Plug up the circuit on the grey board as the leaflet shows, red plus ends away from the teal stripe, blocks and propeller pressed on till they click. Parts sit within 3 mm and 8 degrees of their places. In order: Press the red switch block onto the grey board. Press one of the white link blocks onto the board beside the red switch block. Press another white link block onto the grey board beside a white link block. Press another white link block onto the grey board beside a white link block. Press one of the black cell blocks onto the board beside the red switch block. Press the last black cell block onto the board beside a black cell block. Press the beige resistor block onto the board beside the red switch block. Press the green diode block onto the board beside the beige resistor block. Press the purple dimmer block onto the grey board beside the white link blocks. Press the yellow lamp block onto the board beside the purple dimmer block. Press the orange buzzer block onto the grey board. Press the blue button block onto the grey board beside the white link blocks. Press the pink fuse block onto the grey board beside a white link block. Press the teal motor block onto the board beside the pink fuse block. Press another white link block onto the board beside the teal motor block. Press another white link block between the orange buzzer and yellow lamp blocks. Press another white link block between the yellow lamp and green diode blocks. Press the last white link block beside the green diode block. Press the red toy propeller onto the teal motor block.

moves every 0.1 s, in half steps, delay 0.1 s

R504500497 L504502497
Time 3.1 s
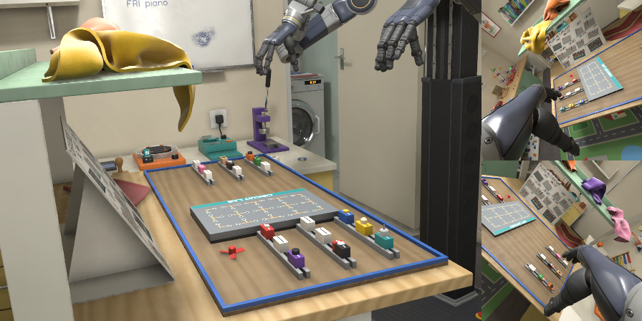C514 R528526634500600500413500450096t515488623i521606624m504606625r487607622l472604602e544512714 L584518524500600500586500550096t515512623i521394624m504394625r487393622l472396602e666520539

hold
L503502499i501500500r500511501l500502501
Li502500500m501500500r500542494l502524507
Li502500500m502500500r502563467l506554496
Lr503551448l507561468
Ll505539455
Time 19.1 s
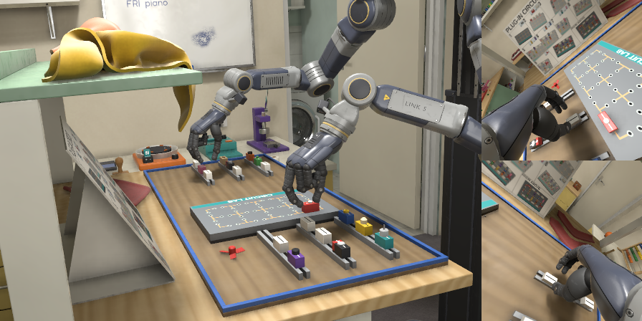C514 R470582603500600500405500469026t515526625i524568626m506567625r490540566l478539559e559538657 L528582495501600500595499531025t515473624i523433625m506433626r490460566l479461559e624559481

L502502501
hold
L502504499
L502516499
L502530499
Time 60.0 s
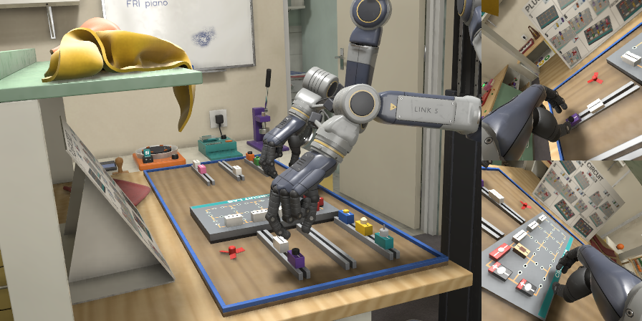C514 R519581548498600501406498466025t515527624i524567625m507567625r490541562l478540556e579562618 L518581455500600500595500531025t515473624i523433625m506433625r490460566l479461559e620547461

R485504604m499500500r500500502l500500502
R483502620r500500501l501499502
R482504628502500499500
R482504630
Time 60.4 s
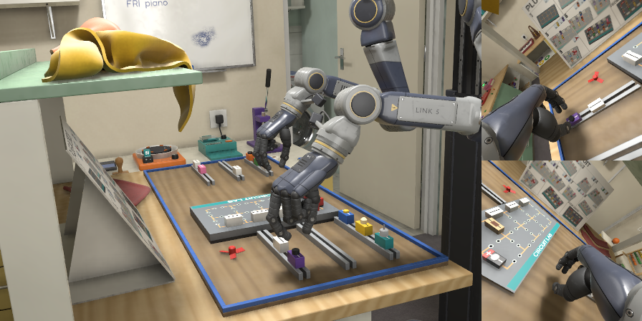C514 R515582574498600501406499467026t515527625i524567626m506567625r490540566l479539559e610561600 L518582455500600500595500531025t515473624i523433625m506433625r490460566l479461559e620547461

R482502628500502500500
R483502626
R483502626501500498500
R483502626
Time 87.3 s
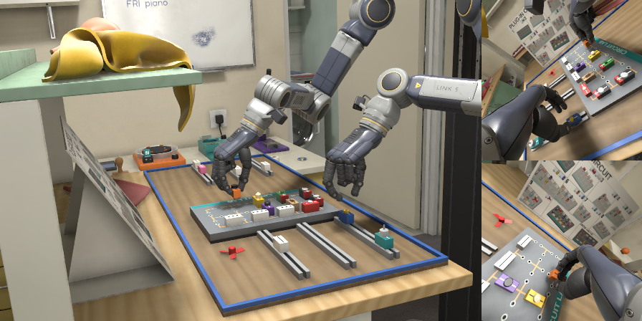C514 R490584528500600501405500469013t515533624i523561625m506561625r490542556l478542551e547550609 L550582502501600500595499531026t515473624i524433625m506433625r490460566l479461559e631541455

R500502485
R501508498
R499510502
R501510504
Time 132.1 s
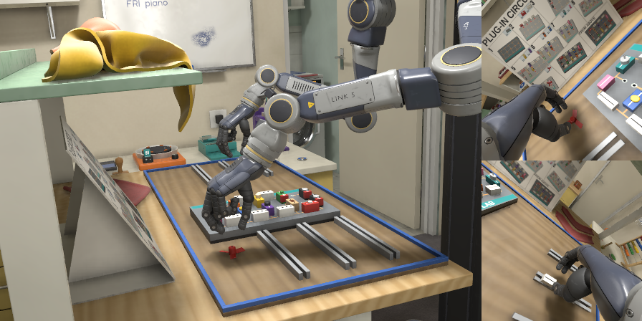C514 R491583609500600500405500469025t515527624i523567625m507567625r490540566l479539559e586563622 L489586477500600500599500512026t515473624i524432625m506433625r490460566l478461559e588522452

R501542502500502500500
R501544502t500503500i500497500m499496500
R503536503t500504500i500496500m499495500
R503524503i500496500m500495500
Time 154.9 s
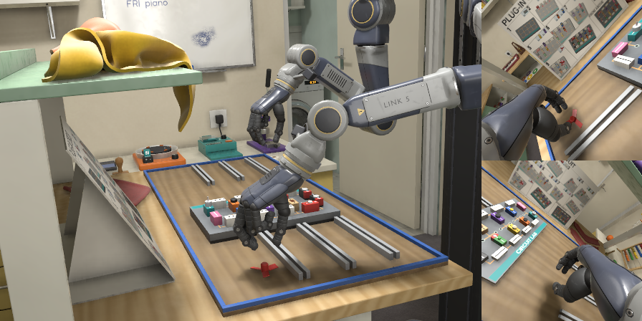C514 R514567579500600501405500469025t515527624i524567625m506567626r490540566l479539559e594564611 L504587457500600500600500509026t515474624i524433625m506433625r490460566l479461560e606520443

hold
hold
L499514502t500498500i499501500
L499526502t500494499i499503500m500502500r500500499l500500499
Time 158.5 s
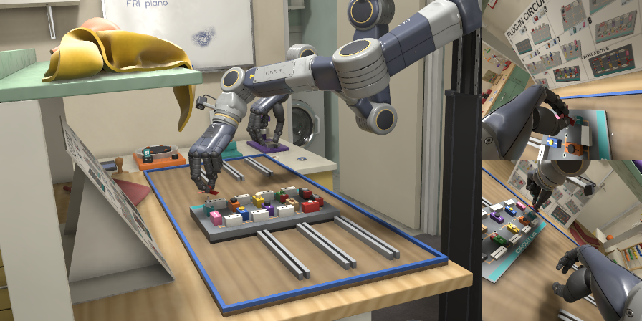C514 R514567579500600501405500469025t515527624i524567625m506567626r490540566l479539559e595564611 L476579520500600500564500576004t515463625i523447625m506441625r490458556l478459551e556518493

hold
Li500501500
hold
hold
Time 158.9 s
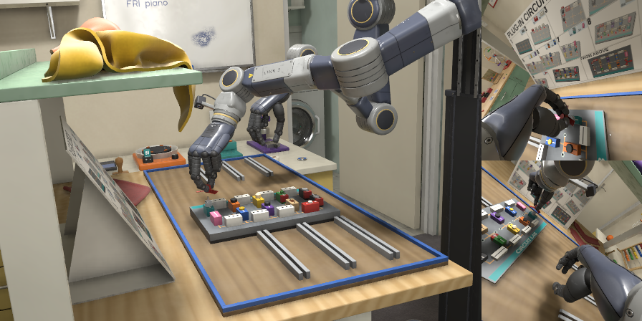C514 R514567579500600501405500469025t515527624i524567625m506567626r490540566l479539559e595564611 L475578521500600500564500577005t515464624i524447625m506441625r490457556l478459551e556518494

hold
hold
hold
L503502497t499491498m500507497
hold
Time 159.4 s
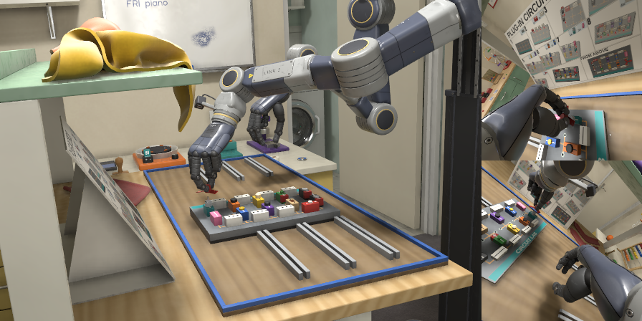C514 R514567579500600501405500469025t515527624i524567625m506567626r490540566l479539559e595564611 L475578521500600500564500576005t515464624i524447625m506441625r490457556l478459551e556518494

hold
Lt500491497
hold
Lt500490496m499508496
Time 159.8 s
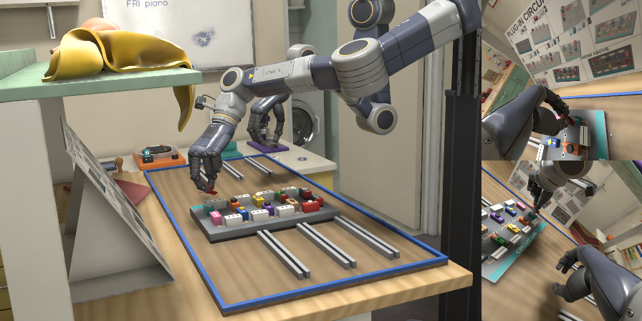C514 R514567579500600501405500469025t515527624i524567625m506567626r490540566l479539559e595564611 L475579520500600500564500576005t515464624i524447625m507441625r490457556l478459551e556518494

L502506501500502500500i499501499
L501510502500506500500t500490497
L501514502i499502499
L502514499
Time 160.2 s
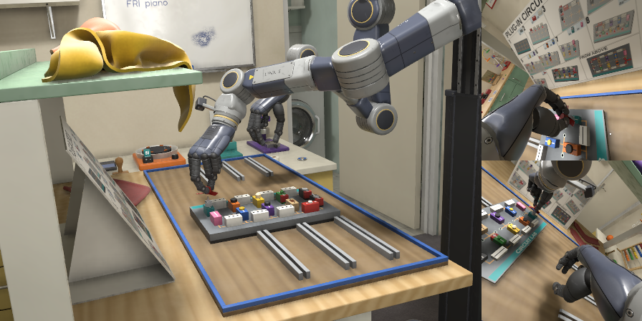C514 R514567579500600501405500469025t515527624i524567625m506567626r490540566l479539559e595564611 L475580521500600500566500575005t515463624i524447625m506441625r490457556l478459551e556519494

L502514499t500489497
L502514501
L502514501
L502512501
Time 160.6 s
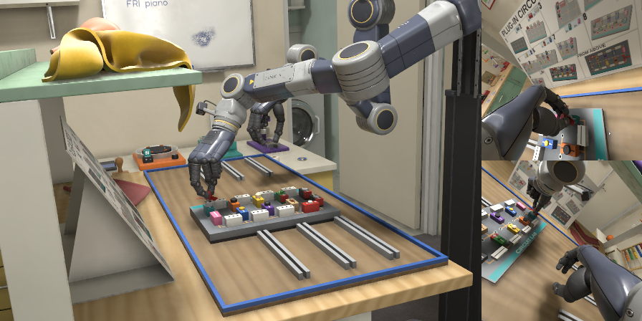C514 R514567579500600501405500469025t515527624i524567625m506567626r490540566l479539559e595564611 L475583521500600500566500575004t515463624i524447625m506441625r490457556l478459551e557520495

L504514499
L502516499
L502516499500500500500
hold
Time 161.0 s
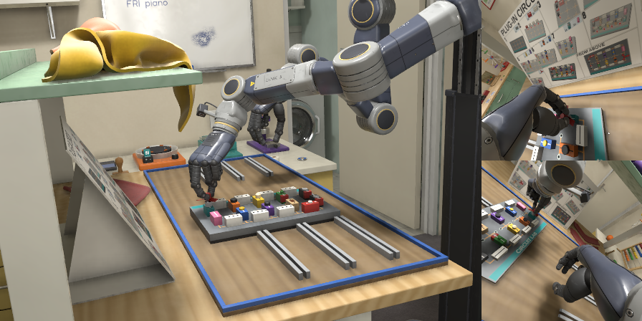C514 R514567579500600501405500469025t515527624i524567625m506567626r490540566l479539559e595564611 L475583521500600500567500575004t515463624i524447625m506441625r490457556l478459551e557520495

hold
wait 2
L502506499t500495498i500501500m500504498
L502500499t500499500i500501500m500501500
L502496499t500502500i500499500m500499500
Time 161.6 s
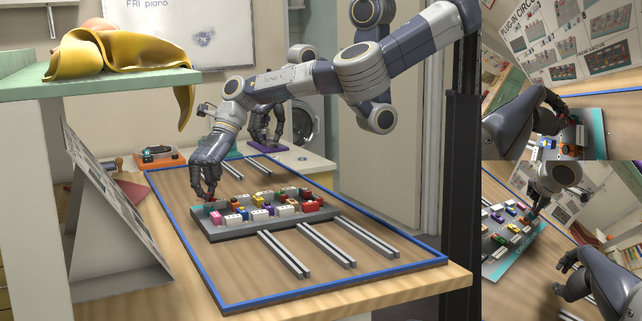C514 R514567579500600501405500469025t515527624i524567625m506567626r490540566l479539559e595564611 L475583521500600500567500575004t515463624i524446625m506441625r490457556l478459551e557520495

L504490499t500503500i500497500m500497500
L507476498t500503500i500495500m500496500
Rt500495501i500505500m500505500 L512462495500502500500t500499500i500500499m500501500
Rt500486501i500513500m500513500 L534446483500508500500t500507500i500491500m500493500r500501502l500501502
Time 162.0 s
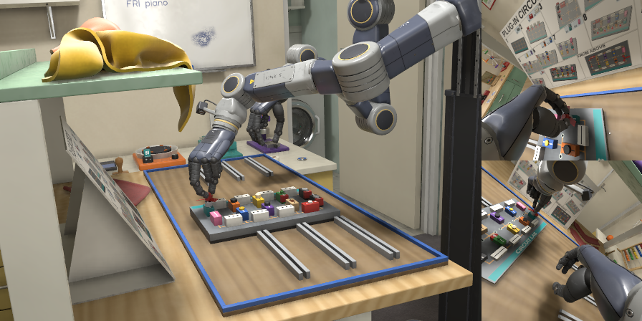C514 R514567579500600501405500469025t515527624i524567625m506567626r490540566l479539559e595564611 L476580520500600500567500575011t515467625i524443625m506438625r490457556l478459551e557519492

Rt500479500i500520500m500520500 L563440468500514500500t500515500i500483501m500485500r500503503l501503503
Rt500475500i500525500m500524500 L590454453500518500500t500523500i500477501m500477500r500502506l500502505e552506390
Rt500474498i500523500m500526499 L607474445500522500500t500526500i500473500m500474500r500501504e571512387
Rt501481498i500516499m500519499 L614490443501524498500t500527500i500472500m500473500l500500502e588520396
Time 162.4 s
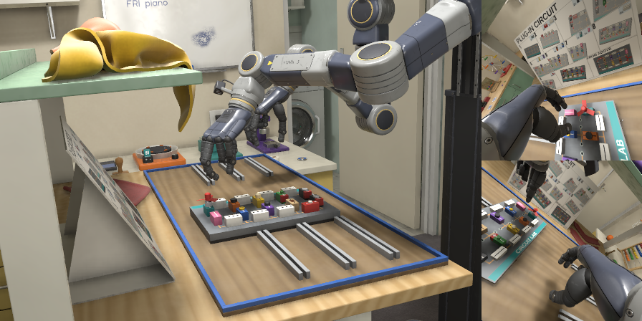C514 R514567579500600501405500469074t515503625i524592626m506591626r490540566l479539559e595564611 L490569513499600500574501567047t515484625i524424626m506420626r490460561l478461555e568521470

Ri500508498 L614498443501526498500t500524498i500475499m500478500r500500502l501500502e599518405
Rt500496499i500503499 L614504443501526498500r500500502e609514415
L616504443499524498500t500507498r500500502e617508423
L615502445499524498500r500500502l500500502e627500432
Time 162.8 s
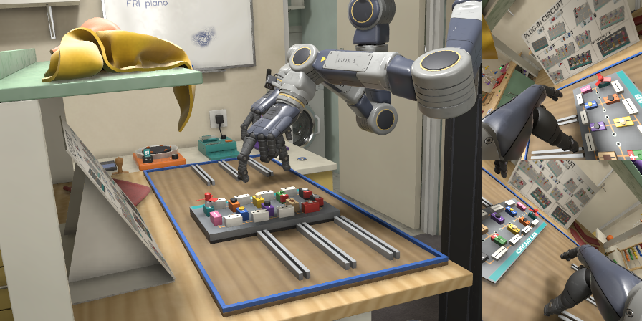C514 R514567579500600501405500469096t515488623i524602626m506606625r490540566l479539559e595564611 L511567501499600500584501554096t515509624i524395625m506395626r490460563l479461557e585524455

Ri500502499 L613502445501524498500r500500502e639488442
L606504447501524498500r500500502e644476453
L597504452501522498500e638468468
L569502468501514498500
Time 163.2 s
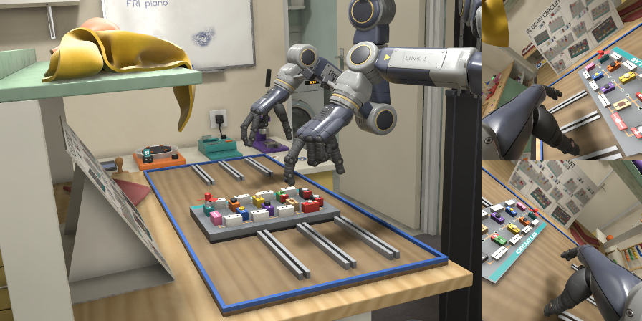C514 R514567579500600501405500469096t515488623i524603625m506606625r490540566l479539559e595564611 L535567489499600500593501538096t515512623i524395624m506394626r490460565l478461559e615522442

L540502482501508498500
L516502494
hold
hold
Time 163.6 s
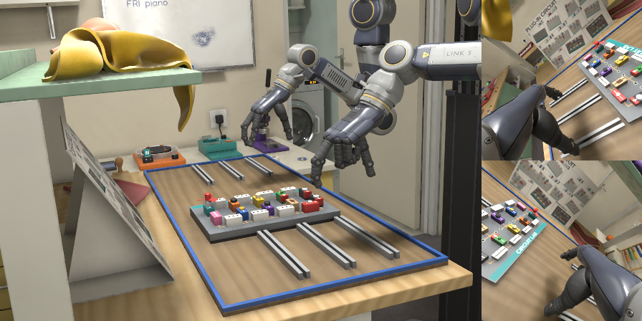C514 R514567579500600501405500469096t515488623i524602626m506606625r490540566l479539559e594564612 L545568484500600500595500531096t515512623i524395624m506394626r490460566l479461559e630518440

hold
hold
hold
R501502504 L501502502
hold
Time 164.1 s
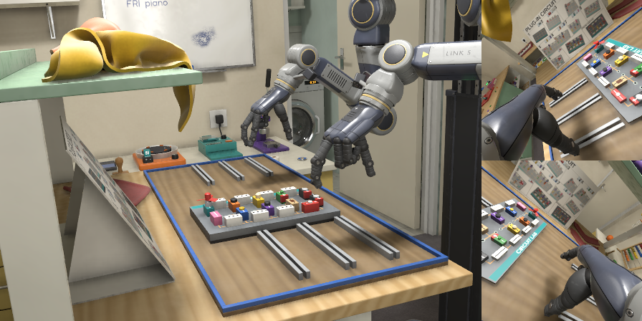C514 R514567579500600501405500469096t515488623i524602626m506606625r490540566l479539559e594564611 L545568484500600500595500531096t515512623i524395624m506394626r490460566l479461559e630518440

hold
R503502503 L501502502
hold
hold
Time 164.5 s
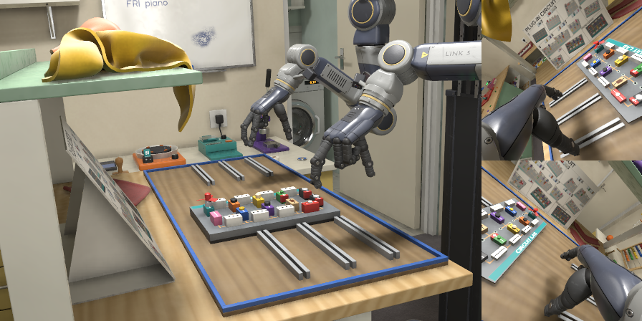C514 R514567579500600501405500469096t515488623i524602626m506606625r490540566l479539559e594564611 L545568484500600500595500531096t515512623i524395624m506394626r490460566l479461559e630518440

hold
hold
hold
hold
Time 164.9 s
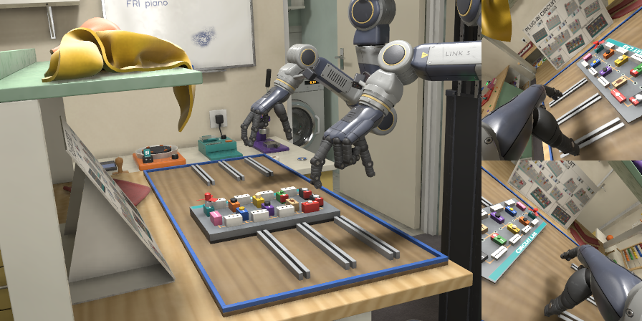C514 R514567579500600501405500469096t515488623i524602626m506606625r490540566l479539559e594564611 L545568484500600500595500531096t515512623i524395624m506394626r490460566l479461559e630518440

hold
hold
hold
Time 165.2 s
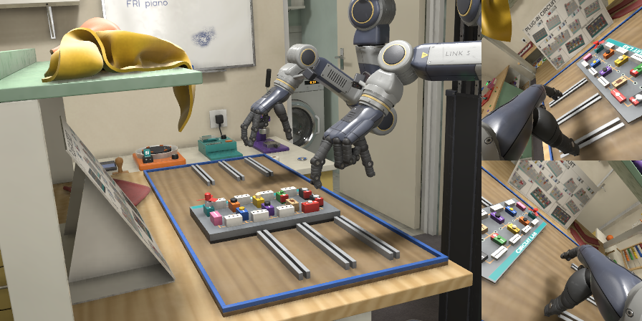C514 R514567579500600501405500469096t515488623i524602626m506606625r490540566l479539559e594564611 L545568484500600500595500531096t515512623i524395624m506394626r490460566l479461559e630518440

hold
hold
hold
hold
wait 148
done
